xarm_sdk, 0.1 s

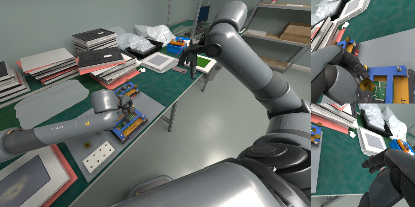R 505 -291 334, 0 0 -100, 100 0 0, 96, tips 17 -13 122, 29 106 123, 6 107 125, -18 107 121. L 490 21 145, 0 1 -100, -93 37 0, 18, tips 16 -28 123, 25 -65 125, 6 -61 125, -13 -42 57. Base. Camera 125 -22 596, 63 -19 -75, -29 -96 0
right.set_servo_cartesian([504.7, -290.8, 333.8, -180.0, 0.1, 90.0])
right.set_gripper_position(850)
right.move_thumb(16.8, -12.7, 121.9)
right.move_index(29.1, 106.0, 123.5)
right.move_middle(5.6, 107.0, 124.6)
right.move_ring(-18.0, 106.8, 121.1)
left.set_servo_cartesian([490.4, 21.4, 144.8, 179.8, 0.6, -111.7])
left.set_gripper_position(164)
left.move_thumb(16.2, -27.9, 123.5)
left.move_index(25.2, -65.2, 124.6)
left.move_middle(5.6, -60.6, 124.5)
left.move_ring(-13.5, -42.1, 56.7)
base.move(0.0, 0.0, 0.0)

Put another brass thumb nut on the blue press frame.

right.set_servo_cartesian([504.6, -291.1, 333.9, -180.0, 0.0, 90.0])
left.set_servo_cartesian([487.3, -24.1, 141.4, 179.8, 0.6, -101.3])
left.set_gripper_position(36)
left.move_thumb(17.5, -37.3, 121.3)
left.move_index(25.2, -60.1, 123.7)
left.move_middle(5.6, -57.3, 123.1)
left.move_ring(-13.3, -41.4, 56.9)
